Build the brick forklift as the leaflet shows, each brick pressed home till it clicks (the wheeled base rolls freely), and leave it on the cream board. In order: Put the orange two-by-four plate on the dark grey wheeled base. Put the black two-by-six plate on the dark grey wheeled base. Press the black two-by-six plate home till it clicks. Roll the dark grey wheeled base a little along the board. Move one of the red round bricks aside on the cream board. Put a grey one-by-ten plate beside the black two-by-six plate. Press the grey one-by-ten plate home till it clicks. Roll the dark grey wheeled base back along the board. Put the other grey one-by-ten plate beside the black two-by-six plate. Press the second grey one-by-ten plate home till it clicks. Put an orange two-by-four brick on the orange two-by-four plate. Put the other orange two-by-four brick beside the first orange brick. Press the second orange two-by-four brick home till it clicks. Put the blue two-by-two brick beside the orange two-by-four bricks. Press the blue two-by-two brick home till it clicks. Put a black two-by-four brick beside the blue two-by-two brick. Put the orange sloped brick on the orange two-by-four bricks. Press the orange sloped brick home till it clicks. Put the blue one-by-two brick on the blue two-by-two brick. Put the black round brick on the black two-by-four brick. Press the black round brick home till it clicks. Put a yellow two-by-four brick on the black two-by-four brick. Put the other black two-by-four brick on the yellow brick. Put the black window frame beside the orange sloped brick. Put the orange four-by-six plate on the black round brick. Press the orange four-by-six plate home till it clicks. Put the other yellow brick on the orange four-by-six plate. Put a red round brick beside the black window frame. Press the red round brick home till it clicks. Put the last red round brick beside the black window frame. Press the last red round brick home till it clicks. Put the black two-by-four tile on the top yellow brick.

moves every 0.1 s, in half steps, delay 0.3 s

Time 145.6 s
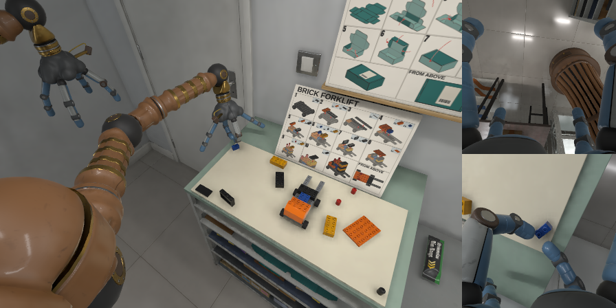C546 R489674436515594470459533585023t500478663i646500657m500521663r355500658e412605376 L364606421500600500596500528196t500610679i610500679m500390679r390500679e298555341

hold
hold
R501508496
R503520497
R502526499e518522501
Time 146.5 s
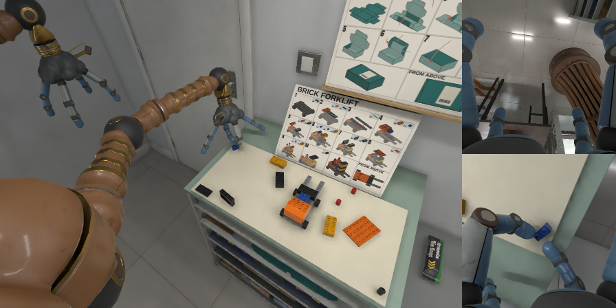C546 R490680437515594470459533585023t500478663i646500657m500521663r355500658e413609376 L364606421500600500596500528196t500610679i610500679m500390679r390500679e298555341

R499504496
hold
hold
Rt500503500m500497500
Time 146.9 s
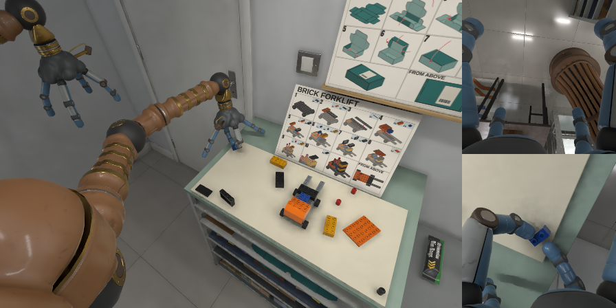C546 R490683437514595471458533585023t500478663i646500657m500521663r355500658e414610376 L364605421500600500596500528196t500610679i610500679m500390679r390500679e298555341

Rt500505500m500495500
Rt500505500m500495500
Rt500505500m500495500
Rt500505500m500495500
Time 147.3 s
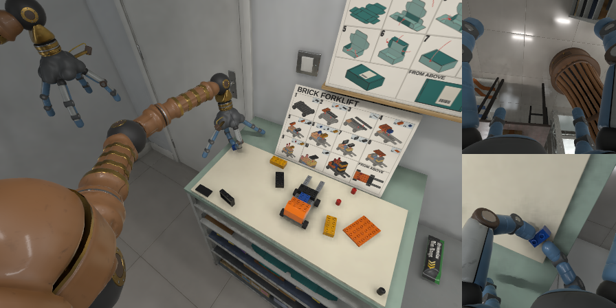C546 R490683437514595471458533585016t500482663i646500657m500518663r355500658e414610376 L364606421500600500596500528196t500610679i610500679m500390679r390500679e298555341

Rt500502500m500495500
Rt500501499i499500501m500498498
Rt500502497i495500504m500495495r503500502
Ri493500506r506500505
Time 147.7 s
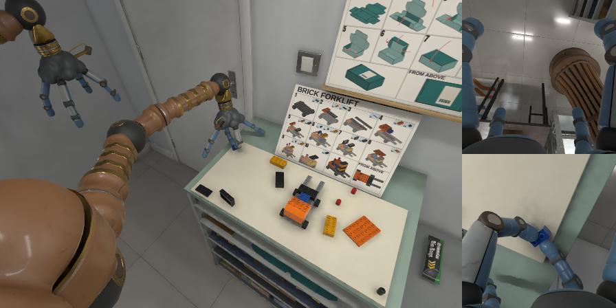C546 R490683437514595471458532585010t500485664i646500657m500515664r355500658e414610376 L363605421500600500596500528196t500610679i610500679m500390679r390500679e298555341

Ri492500506r506500505
Ri492500506m500496497r503500502
Ri492500506r501500501
Ri492500505
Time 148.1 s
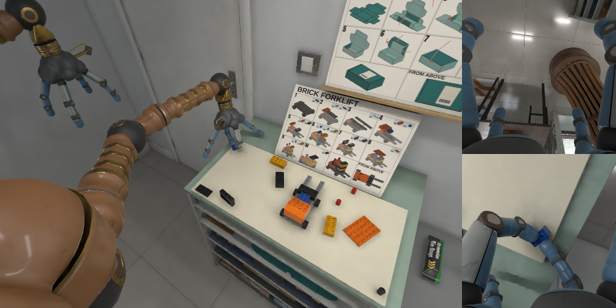C546 R490683437514595471458533585010t500485662i638500664m500515663r364500666e414610376 L364606421500600500596500528196t500610679i610500679m500390679r390500679e298555341

R499496498i493500505r498500499
R499488498
R499474496i496500502
R500454494
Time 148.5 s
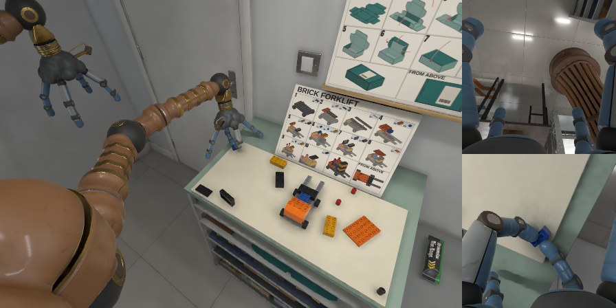C546 R490683437514595471458533585010t500485662i629500670m500515663r365500667e414610376 L364606421500600500596500528196t500610679i610500679m500390679r390500679e298555341

R503436488500504500500r501500501
R518428466500512500500
R536430440500522500500
R553442418500530500500
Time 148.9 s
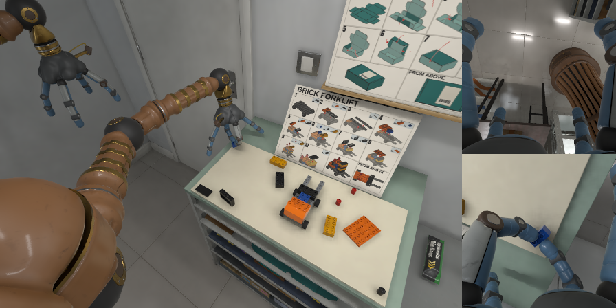C546 R491674436514595471459532585010t500485662i626500672m500515663r365500667e412606376 L364606421500600500596500528196t500610679i610500679m500390679r390500679e298555341

R564458404498536499500
R565472398498540501500e528474510
R566480396498540501500e534470512
R568488395498540499500
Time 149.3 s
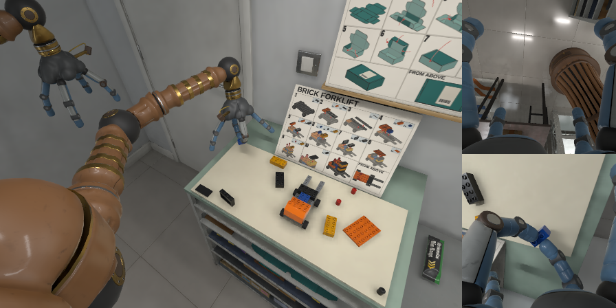C546 R503661416506595469482532593010t500485662i626500672m500515663r366500668e413601377 L364606421500600500596500528196t500610679i610500679m500390679r390500679e298555341

R568494395498538499500
R569498393498538499500
R569498393498540499500e561474512
R569498393498540499500e572470511
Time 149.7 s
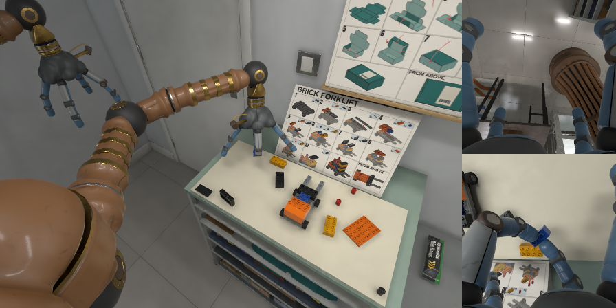C546 R516659396497595469507531595010t500485662i626500672m500515663r366500668e421597380 L364606421500600500596500528196t500610679i610500679m500390679r390500679e298555341

R566496396498538499500e579490507
R565498398498538499500e580502503
R561498405498536499500
R551498419498530499500
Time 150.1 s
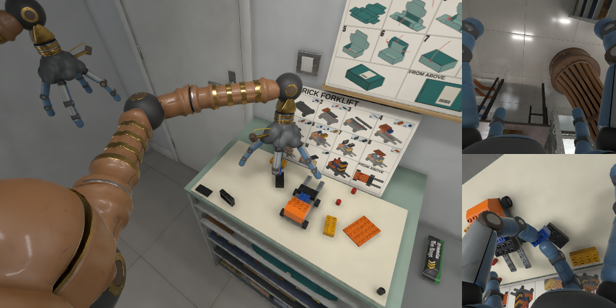C546 R531659373488595471535532588010t500485662i626500671m500515663r366500668e436592382 L364605421500600500596500528196t500610679i610500679m500390679r390500679e298555341

R538500436500522500500
R523504459501514498500
R510506480499506498500
R502504492
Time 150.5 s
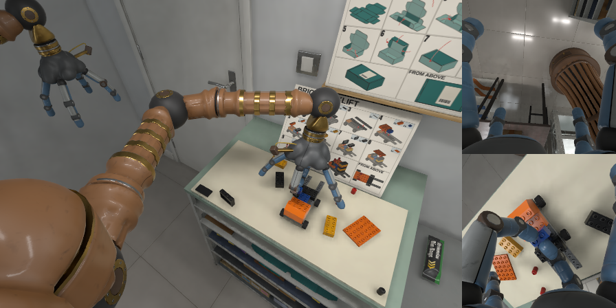C546 R542660356480595474554533578010t500485662i626500671m500515663r366500668e452592381 L364605421500600500596500528196t500610679i610500679m500390679r390500679e298555341

hold
hold
hold
R499510498502502499500
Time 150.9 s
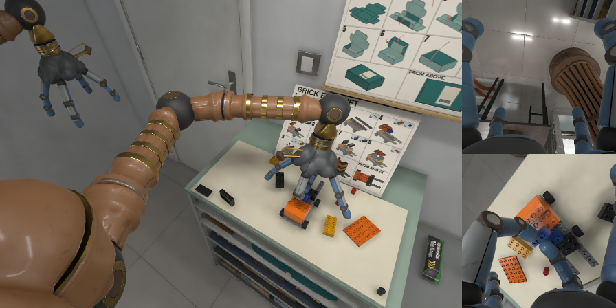C546 R544661353481595474557533576010t500485662i626500671m500515663r366500668e454593381 L363606421500600500596500528196t500610679i610500679m500390679r390500679e298555341

R499520498
R499522498
R499518498502500499500
R499512498
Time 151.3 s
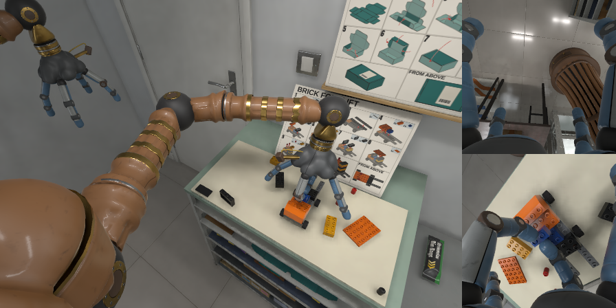C546 R544664353481595475557532576010t500485662i626500671m500515663r366500668e454594381 L364606421500600500596500528196t500610679i610500679m500390679r390500679e298555341

R499506498
hold
hold
hold
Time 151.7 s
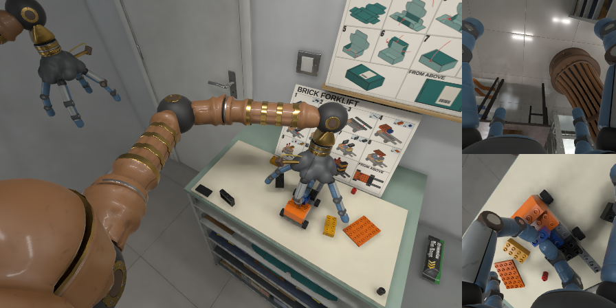C546 R544667353481595476558531576010t500485662i626500671m500515663r366500668e454596381 L364606421500600500596500528196t500610679i610500679m500390679r390500679e298555341

R499498498
R499500498
R499504498
R499504498
hold
R499500498
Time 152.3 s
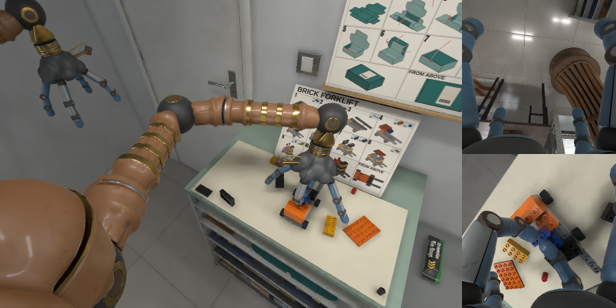C546 R544668353481595476558531576010t500485662i626500671m500514663r366500668e454596381 L364606421500600500596500528196t500610679i610500679m500390679r390500679e298555341

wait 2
R499502498t500504498i498500501m500494496
Ri495500503r502500501
R499502498t500505497i494500504r503500502
R499504498i493500504r503500502
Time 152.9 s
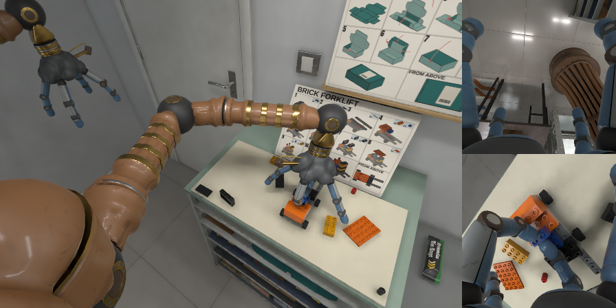C546 R544668353481595476558531576010t500485662i626500672m500514662r366500668e454596381 L364606421500600500596500528196t500610679i610500679m500390679r390500679e298555341

Ri494500503r505500503
R499504498499500502500
R499504498r504500503
R499504498r505500503
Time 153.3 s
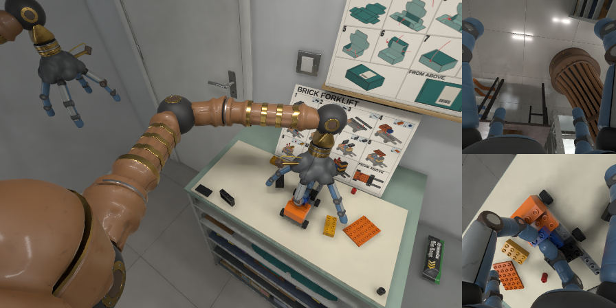C546 R544668353481595476558531576010t500485663i618500676m500514662r370500670e454597381 L363606421500600500596500528196t500610679i610500679m500390679r390500679e298555341

R499504498i499500500r503500502
R499506498r499500499
R499508498r499500499
hold
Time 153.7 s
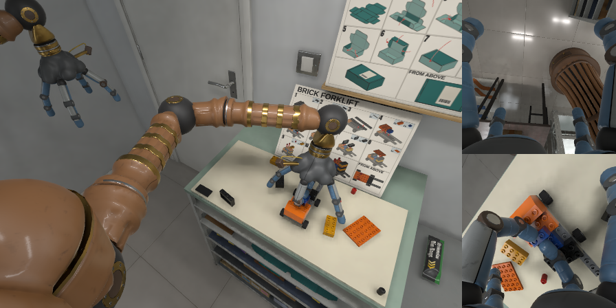C546 R544669354481595475557531576010t500485662i617500677m500514662r375500674e454597381 L364606421500600500596500528196t500610679i610500679m500390679r390500679e298555341

R497510497r503500501
R497512497r504500502
R497514497
Rr505500502
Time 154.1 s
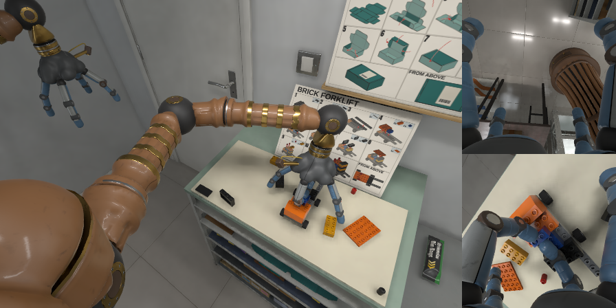C546 R544669354481595475557531576010t500485662i616500677m500515662r375500673e454597381 L363606421500600500596500528196t500610679i610500679m500390679r390500679e298555341

hold
hold
R497506495r503500501
R497498495
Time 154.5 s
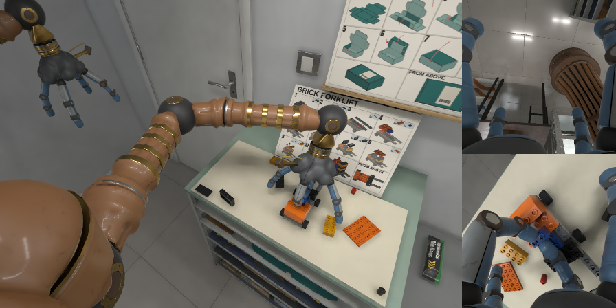C546 R544669354481595475557531576011t500484661i616500677m500514661r382500676e454597380 L363606420500600500596500528196t500610679i610500679m500390679r390500679e298555341

R499496498
R499496498t500503498m500494497
Rt500501499m500498499r499500500
Rt500499499m500500499
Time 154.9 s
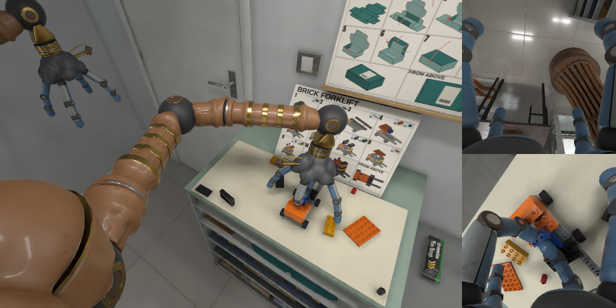C546 R544669354480595475557531576010t500485662i616500677m500515662r384500677e454597381 L364606421500600500596500528196t500610679i610500679m500390679r390500679e298555341

Rt500498499m500502499
Rt500497500m500503500
Rt500496500i504500498m500505500r497500498
Rt500496501i515500492m500505501r484500491
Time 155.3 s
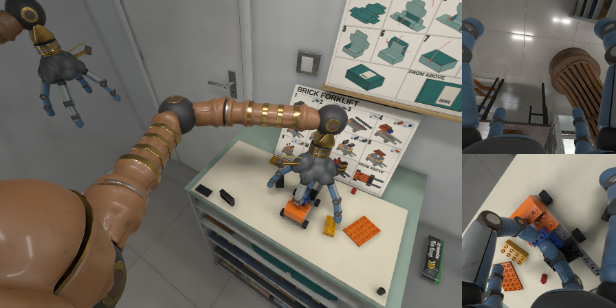C546 R544669354480595475557531576011t500484662i616500677m500515662r383500677e454597381 L363605421500600500596500528196t500610679i610500679m500390679r390500679e298555341

Ri517500491r483500490
Ri520500487r484500490
Ri516500489r486500490
Ri511500492r489500491
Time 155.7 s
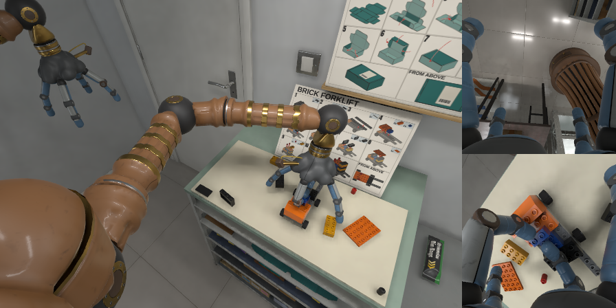C546 R544669354480595475557531576022t500479662i630500669m500520662r369500669e454596381 L364606421500600500596500528196t500610679i610500679m500390679r390500679e298555341

Ri507500495r492500493
Ri503500497
R499496498r497500498
R499486498i501500499
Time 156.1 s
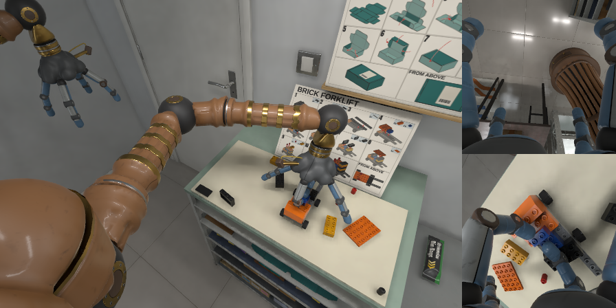C546 R544669354480595475557531576022t500479663i645500659m500521663r356500659e454596381 L364606421500600500596500528196t500610679i610500679m500390679r390500679e298555341

R499476496
R501468490502498499500
R508466479
R525474457505496497500t500501500
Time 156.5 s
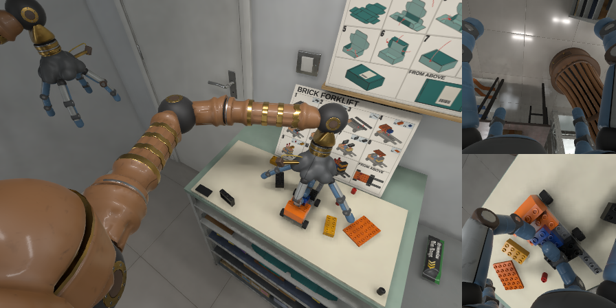C546 R544666353481595476557531576022t500479663i646500657m500521663r354500657e454595381 L364606421500600500596500528196t500610679i610500679m500390679r390500679e298555341

R541488431508494494500
R554496409510494493500
R562496395511492491500
R566498388511490491500
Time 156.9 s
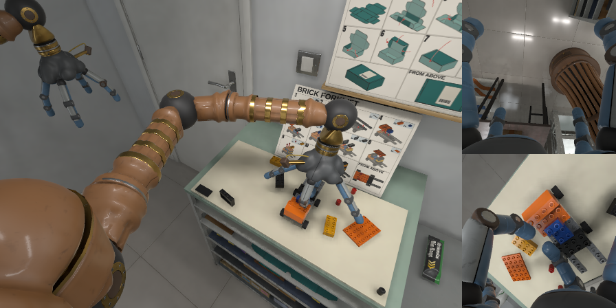C546 R551661342485597480555525579021t500480662i646500657m500521663r354500657e459592380 L364606421500600500596500528196t500610679i610500679m500390679r390500679e298555341

R566498388513490491500
R566502388514492489500e591500468
R566508388512492489500e593506460
R565520392511492491500e595508453
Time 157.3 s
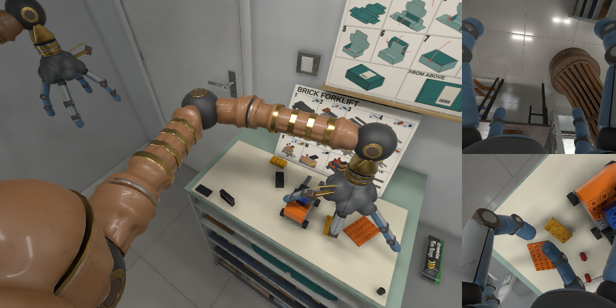C546 R566661319491599489550514585021t500480662i646500657m500521663r354500657e478590376 L364605421500600500596500528196t500610679i610500679m500390679r390500679e298555341

R561530399513492491500e592508448
R547540418510494493500e572518454
R533542443506496493500
R517536470
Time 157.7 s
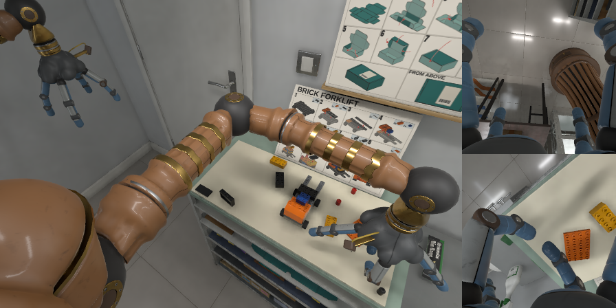C546 R579666298497600497546504589021t500480662i646500657m500521663r354500657e500590365 L364606421500600500596500528196t500610679i610500679m500390679r390500679e298555341

R504526487501498496500
R499512496
R499504498
hold
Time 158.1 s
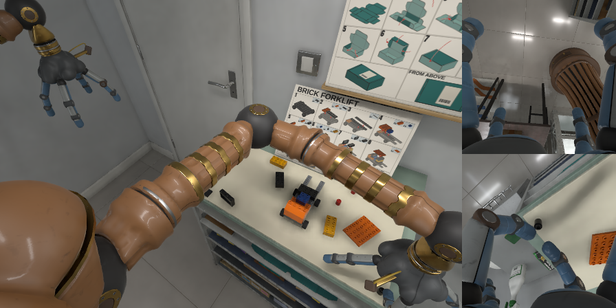C546 R584674290500600500544500590021t500480662i646500657m500521663r354500657e508594359 L364606421500600500596500528196t500610679i610500679m500390679r390500679e298556341

hold
hold
hold
R498498499
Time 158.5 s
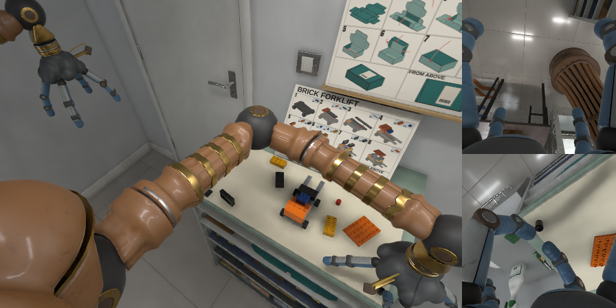C546 R584675290500600500544500590021t500480662i646500657m500521663r354500657e508595359 L364606421500600500596500528196t500610679i610500679m500390679r390500679e298555341

hold
hold
hold
R501510498
R501520498
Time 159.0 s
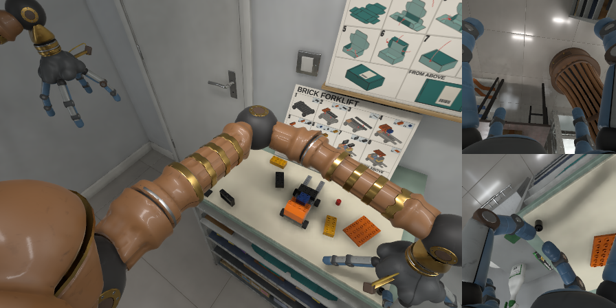C546 R584675290500600500544500590021t500480662i646500657m500521663r354500657e507595359 L364606421500600500596500528196t500610679i610500679m500390679r390500679e298555341

R499526498
R499528498
R499524498500500500500
R499516498
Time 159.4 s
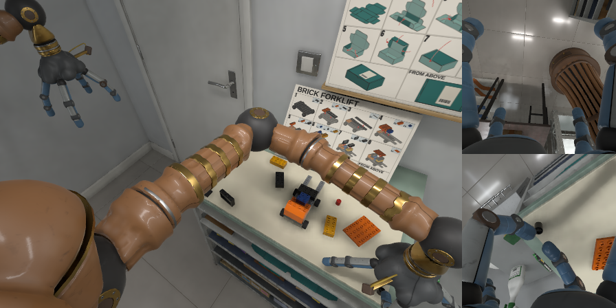C546 R584679290500600500544500590021t500480662i646500657m500521663r354500657e508597359 L364606421500600500596500528196t500610679i610500679m500390679r390500679e298555341

R499510498
R499504498
R499500498
Rt500502500m500498500
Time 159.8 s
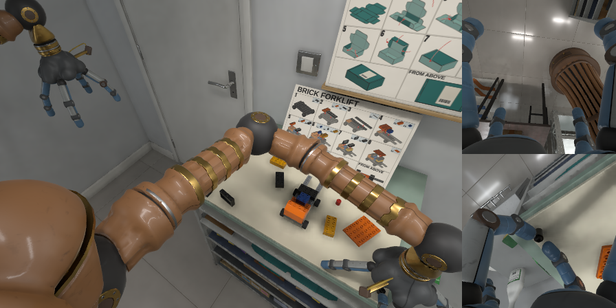C546 R584683290500600500544500590021t500480662i646500657m500521663r354500657e508599358 L364606421500600500596500528196t500610679i610500679m500390679r390500679e298555341

Rt500504500m500495500
Rt500504500
Rt500505500m500495500
Rt500505500m500495500
Rt500500499i499500501m500498498r501500501
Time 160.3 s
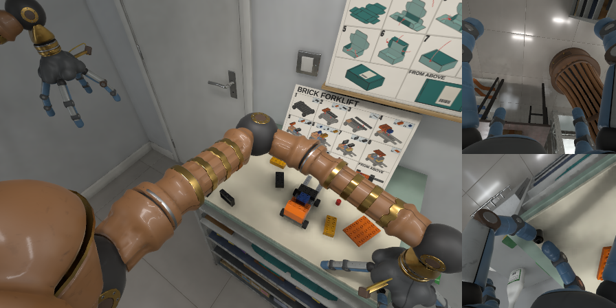C546 R584683290500600500544500590016t500483662i646500657m500518663r354500657e508599358 L364606421500600500596500528196t500610679i610500679m500390679r390500679e298555341

Rt500501498i494500505m500496496r504500504
Ri493500506r507500506
Rt500504498i492500506m500495498r508500506
Ri492500506r506500504
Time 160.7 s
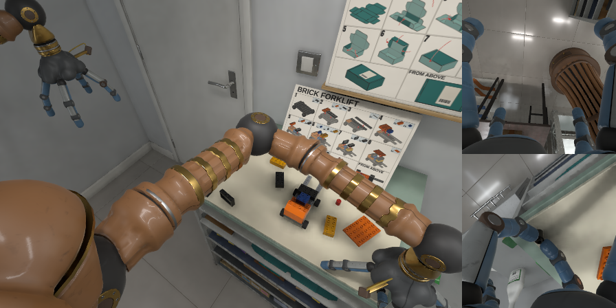C546 R584683290500600500544500590012t500484663i645500658m500516663r354500658e508599358 L363606421500600500596500528196t500610679i610500679m500390679r390500679e298555341

Ri492500506m500496498r502500501
R499496498i492500505r498500499
R499488498i493500504
R498474499
